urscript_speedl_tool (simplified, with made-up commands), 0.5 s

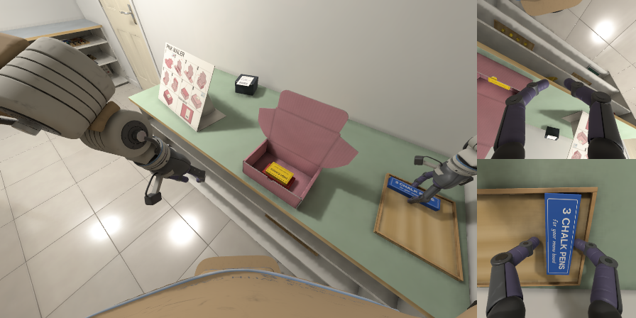R 610 505 257, 0 100 0, 65 -1 76, 56, tips 0 -37 146, 0 36 146. L -131 376 233, 18 95 25, -98 15 11, 24, tips 0 21 146, 0 -20 147. Base. Head -2 51. Camera 528, 0 78 63, 100 0 0

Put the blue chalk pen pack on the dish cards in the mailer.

right: speedl(in_tool([0.000, 0.000, 0.000, 0.00, 0.00, 0.00]), a=5)
right: rq_move(165)
right: set_thumb([0.000, 0.013, 0.000])
right: set_index([0.000, -0.012, 0.000])
left: speedl(in_tool([0.000, 0.000, 0.000, 0.00, 0.00, 0.00]), a=5)
left: rq_move(206)
left: set_thumb([0.000, 0.000, 0.000])
left: set_index([0.000, 0.000, 0.000])
set_base([0.000, 0.000, 0.000])
set_head([0.00, 0.00])
